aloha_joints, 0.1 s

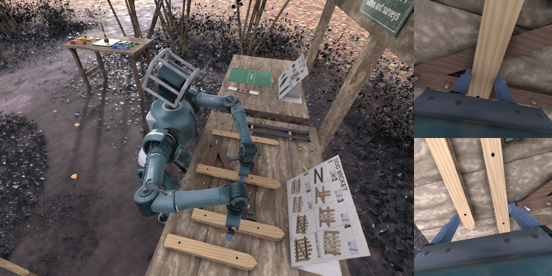R joints 131 71 -119 90 -78 99 -163, 434 -451 144, 0 0 -100, 0 100 0, 110. L joints 108 -16 -112 59 -61 77 -111, 452 -144 46, -1 0 -100, 0 100 0, 49. Torso joints 255. Base. Camera 407 -818 922, -16 71 -68, 97 24 2
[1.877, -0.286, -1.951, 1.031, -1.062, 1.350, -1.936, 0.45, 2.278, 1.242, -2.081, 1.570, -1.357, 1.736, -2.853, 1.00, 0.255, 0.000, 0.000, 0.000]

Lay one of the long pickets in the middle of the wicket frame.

[1.868, -0.287, -1.956, 1.031, -1.067, 1.343, -1.935, 0.36, 2.278, 1.243, -2.081, 1.571, -1.357, 1.736, -2.853, 1.00, 0.255, 0.000, 0.000, 0.000]
